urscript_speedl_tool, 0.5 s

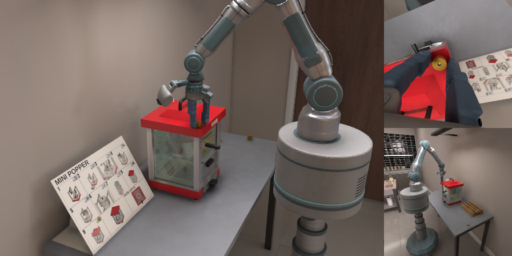R 10 595 1452, 0 100 0, -86 0 -52, 38. Base. Camera 959, 0 39 92, 100 0 0

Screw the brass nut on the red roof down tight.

speedl(in_tool([0.032, -0.021, 0.000, 0.01, 0.01, -2.22]), a=5)
rq_move(148)
set_base([0.000, 0.000, 0.000])
